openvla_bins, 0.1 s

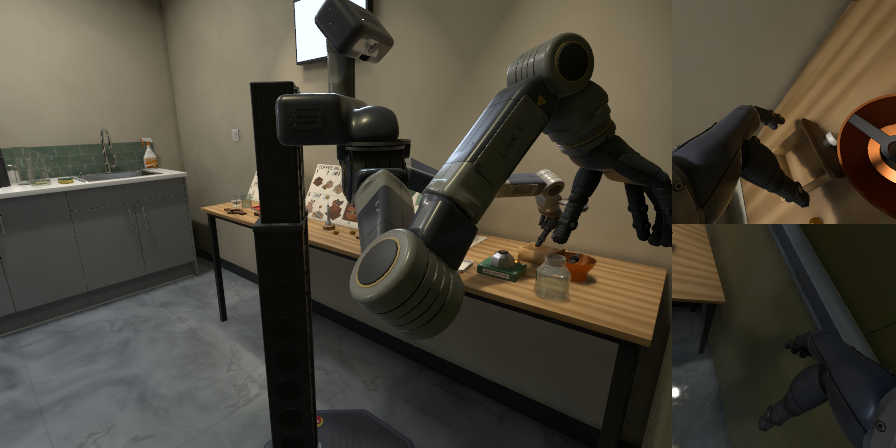R 366 14 493, 2 96 27, 100 -2 -1, 96, tips 15 -12 123, 21 106 124, 4 106 125, -13 107 122, -28 104 102. L 710 54 1215, -10 90 43, -83 17 -54, 96, tips 15 12 123, 24 -105 124, 6 -106 125, -10 -40 66, -21 -39 60. Base. Camera 473, -3 -96 -27

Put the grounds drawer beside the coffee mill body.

128 128 128 128 128 128 255 128 128 128 128 128 128 128 128 128 128 128 128 128 128 128 128 136 129 128 128 128 255 128 128 128 128 128 128 128 128 128 128 128 128 128 128 128 128 128 128
